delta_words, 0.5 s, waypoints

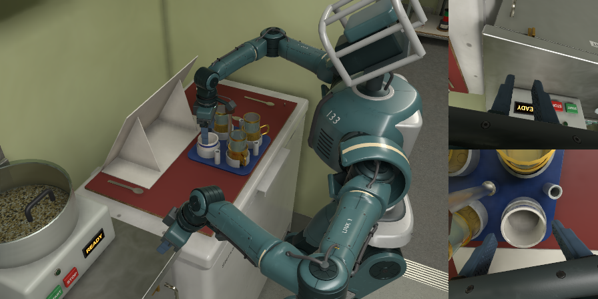R -60 907 1205, 0 100 1, -20 1 -98, 80. L -148 862 698, -51 85 14, -36 -7 -93, 26. Base. Camera 1007, 0 63 78, 100 1 0

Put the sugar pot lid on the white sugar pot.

R left 1 up 88 away 26 tipaway 2 ccw 10 tipleft 2 L right 0 B500500500
